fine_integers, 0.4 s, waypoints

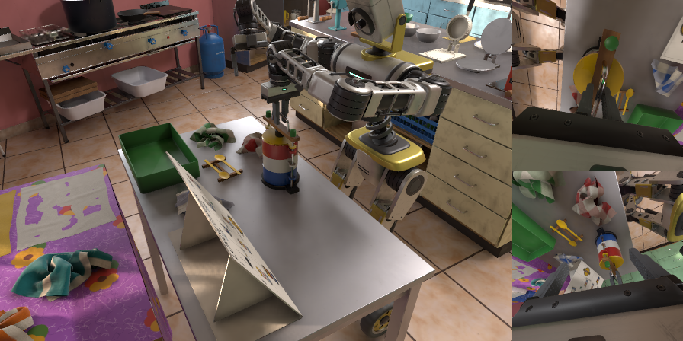R 332 -283 309, 11 41 -91, -97 26 0, 110. L 358 -52 227, 0 0 -100, 100 0 0, 17. Base. Camera 904 879 757, -36 -75 -56, -89 46 -4
33175,-28287,30876,-16899,21941,3706,11000,35781,-5226,22704,22242,22181,-25,1658,0,0,0

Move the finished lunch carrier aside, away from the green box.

33203,-28270,30892,-16899,21943,3701,11000,35785,-5215,23280,22244,22179,-22,0,-5,0,0
